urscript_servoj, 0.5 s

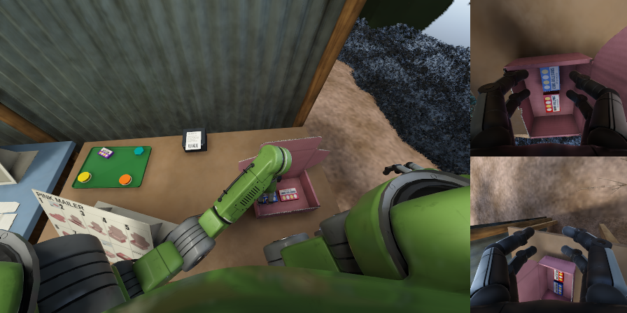R joints 82 -26 77 79 150 146 -123, 247 -576 246, 47 -17 -87, -88 0 -47, 43, tips 18 -30 146, 18 30 147, -18 30 147, -18 -29 147. L joints -56 -12 65 60 122 145 -9, 318 -152 120, 1 -1 -100, 99 -12 1, 64, tips 19 40 146, 18 -40 146, -18 -40 146, -18 40 146. Torso joints 719. Base. Camera 99 -11 771, 52 -7 -85, -14 -99 0
servoj([1.4264, -0.4507, 1.3430, 1.3741, 2.6098, 2.5491, -2.1453]) # right
rq_move(167) # right
set_thumb([0.018, -0.030, 0.146]) # right
set_index([0.018, 0.030, 0.147]) # right
set_middle([-0.018, 0.030, 0.147]) # right
set_ring([-0.018, -0.029, 0.147]) # right
servoj([-0.9732, -0.2061, 1.1296, 1.0392, 2.1335, 2.5327, -0.1585]) # left
rq_move(126) # left
set_thumb([0.019, 0.040, 0.146]) # left
set_index([0.018, -0.040, 0.146]) # left
set_middle([-0.018, -0.040, 0.146]) # left
set_ring([-0.018, 0.040, 0.146]) # left
set_torso([0.719])
set_base([0.000, 0.000, 0.0000])

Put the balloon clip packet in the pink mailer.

servoj([1.4256, -0.4476, 1.3399, 1.3732, 2.6109, 2.5457, -2.1425]) # right
set_thumb([0.019, -0.030, 0.147]) # right
set_index([0.018, 0.030, 0.146]) # right
set_ring([-0.018, -0.030, 0.146]) # right
servoj([-0.7217, -0.6154, 1.3633, 1.2128, 2.1105, 2.5596, -0.5548]) # left
set_base([0.000, 0.000, -0.0002])
